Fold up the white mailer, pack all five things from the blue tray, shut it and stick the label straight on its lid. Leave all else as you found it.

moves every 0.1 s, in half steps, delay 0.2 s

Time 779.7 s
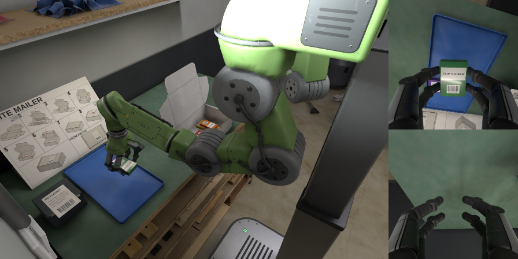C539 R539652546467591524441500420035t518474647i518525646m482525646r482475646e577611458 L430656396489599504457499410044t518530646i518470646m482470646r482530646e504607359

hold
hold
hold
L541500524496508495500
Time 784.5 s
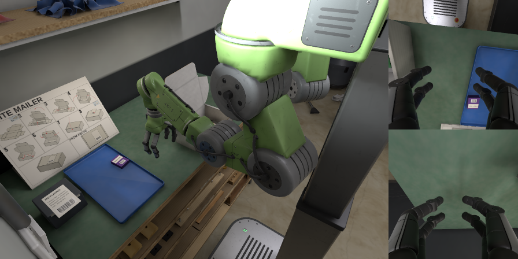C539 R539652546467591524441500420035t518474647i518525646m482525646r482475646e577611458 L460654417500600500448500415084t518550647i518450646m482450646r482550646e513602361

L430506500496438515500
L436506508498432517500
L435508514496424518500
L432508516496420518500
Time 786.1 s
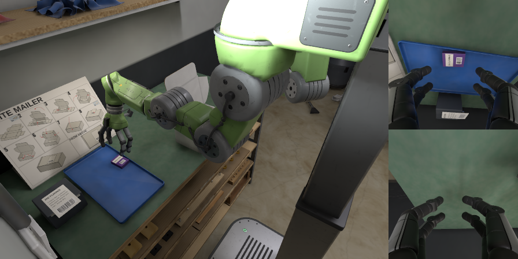C539 R539652546467591524441500420035t518474647i518525646m482525646r482475646e577611457 L415659423485596475586500449084t518550647i518450646m482450646r482550646e482592387

L481568469500502500500
L487576472
L492558486t500497500i500503500m500503500r500497500
L499536496t500498500
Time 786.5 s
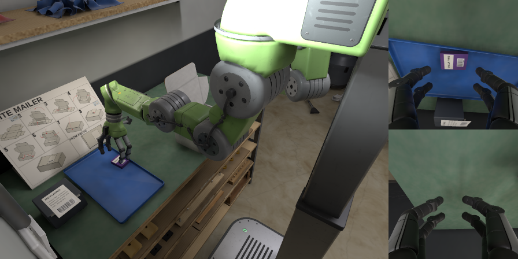C539 R539652546467591524441500420035t518474647i518525646m482525646r482475646e577610457 L413669419485596474585499448085t518550647i518449646m482449646r482550646e481594386

L502518499t500493500i500510500m500511500r500490500
L502510499t500497500i500504500m500503500r500497500
L500508497t500496500i500507500m500507500r500493500
L502506496t500502500i500499500m500498500r500502500
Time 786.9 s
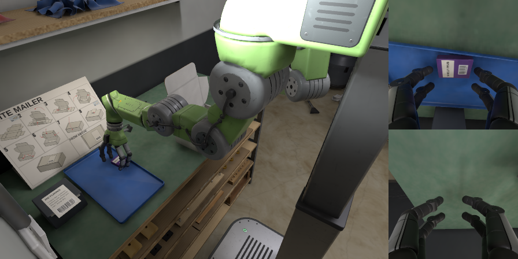C539 R539652546467591524441500420035t518474647i518525646m482525646r482475646e577610457 L412676419485596475585500448075t518546647i518455646m482456646r482544646e480597386

Lt500501500i500498500
Lt500501500
Lt500498500i500503500m500504500r500496500
Lt500492500i500510500m500510500r500490500
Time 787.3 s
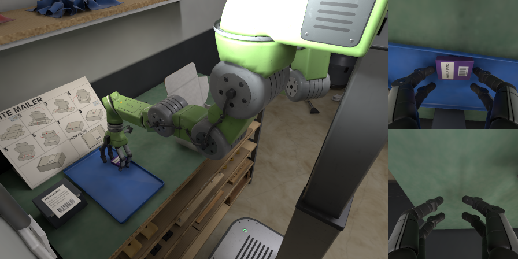C539 R539652546467591524441500420035t518474647i518525646m482525646r482475646e577610457 L412677419484596475585500448074t518546647i518456646m482456646r482545647e480598386

Lt500488500i500512500m500512500r500488500
Lt500488500i500511500m500506500r500490500
Lt500501500i500499500m500505500r500495500
Lt500497499i500505499r500497499
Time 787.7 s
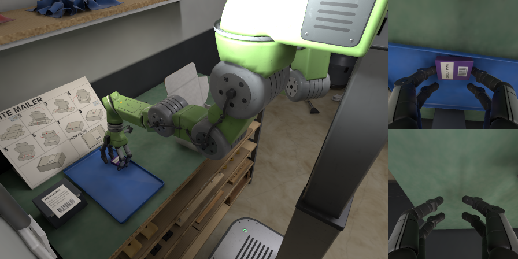C539 R539652546467591524441500420035t518474647i518525646m482525646r482475646e577610457 L412677419484596475585500448060t518539647i518462647m482465646r482535647e480598386

Lt500492498i500514498m500511498r500491498
Lt500485497i500521496m500518496r500483496
L500492497t500485497i500523495m500517495r500483496
L500456497t500482497i500525495m500514497r500487497e505498496
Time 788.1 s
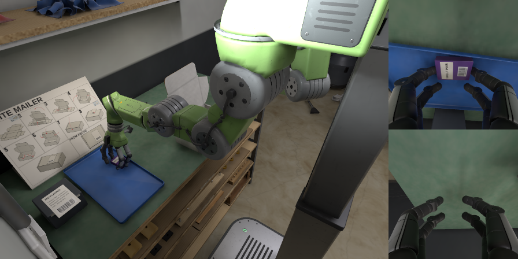C539 R539652546467591524441500420035t518474647i518525646m482525646r482475646e577610457 L412677419484596475585500448059t518538646i518462646m482472646r482528645e480598386

L500422497m500507498e508488494
L502434499m500503500
L502470499t500483497i500524495r500499500
Lt500485498i500523496m500498501r500502501
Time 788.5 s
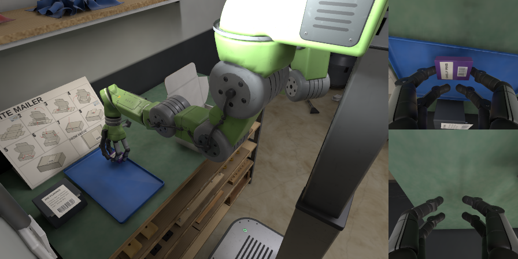C539 R539652546467591524441500420035t518474647i518525646m482525646r482475646e577610457 L412667419484596475585501448058t518537646i518463646m482488642r482513642e481597385

L499498498t500486498i500521496m500496501r500504501
L503494498500502500500t500488498i500519497m500495502r500505502
L514464495500514497500i500518497m500495501r500505501
L528438494502530493500i500519497m500497501r500502501
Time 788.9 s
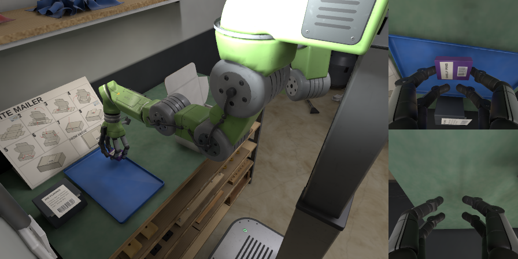C539 R539652546467591524441500420035t518474647i518525646m482525646r482475646e577609457 L412666419485596475585500448058t518537647i518463647m482486643r482514643e481596385

L544448489503548490500t500486498i500521496m500501500r500499500
L558474487502562486500t500484497i500525495m500505499r500495499
L566490485502572483500t500483497m500506498r500494498
L570494487502578483500i500524495m500504499r500497499
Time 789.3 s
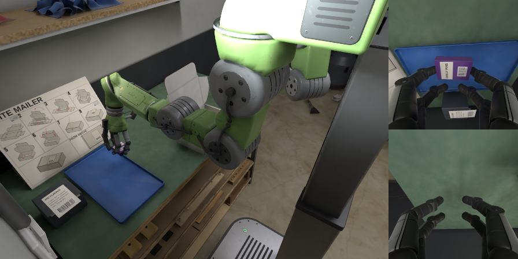C539 R539652546467591524441500420035t518474647i518525646m482525646r482475646e577609457 L419657418483597480569498428058t518537647i518463647m482483644r482517644e487596380

L570496487502580483500t500485497i500522496m500499500r500501500
L570496487501580482500t500487498i500520496m500496501r500504501
L570496487501578482500t500488498i500518497m500494502r500506502
L570496487502576483500e537514469
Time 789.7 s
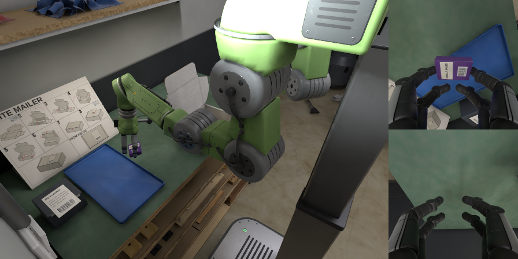C539 R539652546467591524441500420035t518474647i518525646m482525646r482475646e577609457 L433655416486599491521494402058t518537647i518463647m482487642r482513643e498600371

Re498502501 L570496493502568483500t500487498i500519497m500498501r500502501e533518475
Re498498501 L572496499502562486500t500485498i500522496m500503499r500497499e530520480
L580496507502556486500t500484497i500524495m500505498r500495498e531510481
Re500496500 L593496517502550489500i500523495e534508482
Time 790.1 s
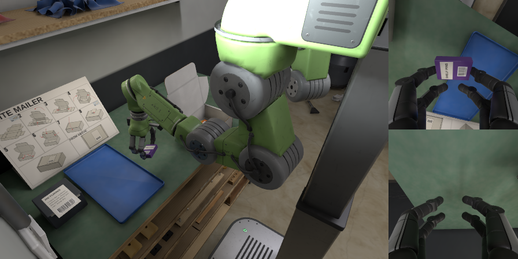C539 R539652546467591524441500420035t518474647i518525646m482525646r482475646e577610457 L447655415494600498470496405058t518537647i518463647m482482644r482518644e507603364

Re500496500 L605494536501532492500t500485497i500522495m500501499r500499499e533510487
L609494551502516496500t500486498i500521496m500498501r500502501e529508495
L603496567503506500500t500487497i500519496m500496501r500504501
L595496579506502505500t500488498i500519497
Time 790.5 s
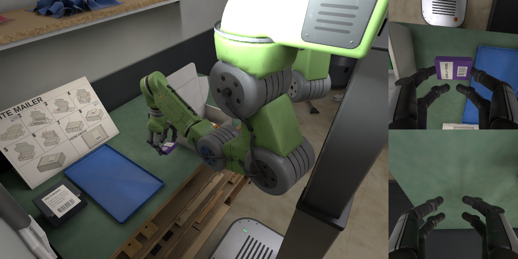C539 R539652546467591524441500420035t518474647i518525646m482525646r482475646e577609457 L467654420499600500444499417058t518537647i518463647m482486642r482514642e514606361

L582496591509500508500
L573498600510500510500t500486498i500522496m500502500r500498500
L566498608510500513500t500484497i500525495m500505499r500495499
L566498611511500514500t500483496i500526494m500505498r500494498
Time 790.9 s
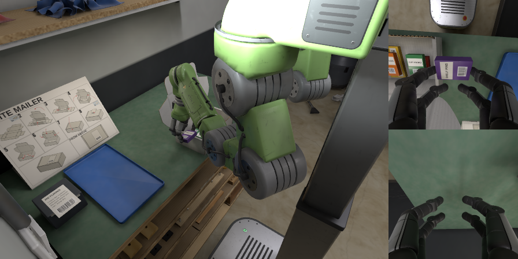C539 R539652546467591524441500420035t518474647i518525646m482525646r482475646e577609457 L485653437493600504442499418058t518537647i518462647m482483643r482517643e517606363

L564496612514500515500t500483497i500524495m500503499r500497499
L566498611514500515500t500485497i500522495m500499500r500501500
L564500607514500515500t500487498i500520496m500496501r500504501
L558508599512502513500t500488498i500519497m500495502r500505502
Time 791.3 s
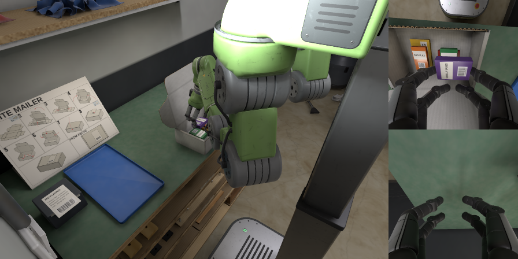C539 R539652547467591524440500420035t518474647i518525646m482525646r482475646e577609457 L498653460483598510443499418058t518537647i518463647m482487642r482512642e519606377

L537540575507502502500r500505501
L515572546501500494500t500487497i500520496m500499500r500501500
L502574519t500486497i500522495m500502499r500498499
L498556504t500489498i500518497
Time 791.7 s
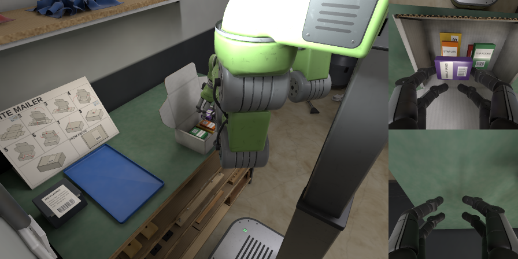C539 R539652547467591524440500420035t518474647i518525646m482525646r482475646e577609457 L507659479478597514442499418058t518537647i518463647m482483644r482517644e523604392

L499530496502502499500t500496500i500506499m500500501r500499500
Lt500501500i500499500m500498501r500502501
Lt500501500i500498500m500497501r500504501
Lt500502500i500498500m500497500r500504501
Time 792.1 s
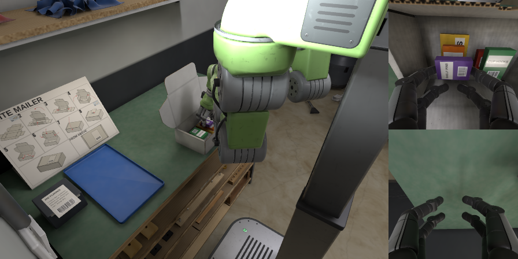C539 R539652546467591524441500420035t518474647i518525646m482525646r482475646e577609457 L507669480480597514442499419060t518538647i518462647m482484643r482516643e523606394

Lt500502500i500498500m500496500r500504500
Lt500505500i500495500m500491501r500509501
Lt500507500i500493500m500481502r500519502
Lt500504500i500496500m500480502r500520502
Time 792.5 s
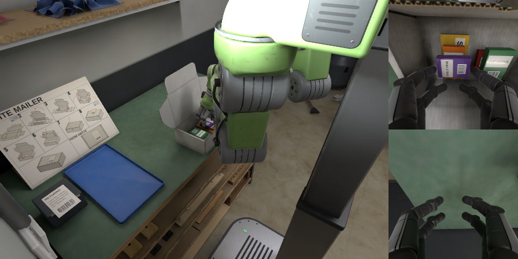C539 R539652546467591524441500420035t518474647i518525646m482525646r482475646e577609457 L507669481480597514442500419065t518540647i518460647m482480644r482520644e523607394

Lt500500499i500500499r500515502
L502490496t500497500i500503500m500492501r500508501
L505450494504500505500i500502500
L505412486507500510500t500497500i500503500m500503500r500497500
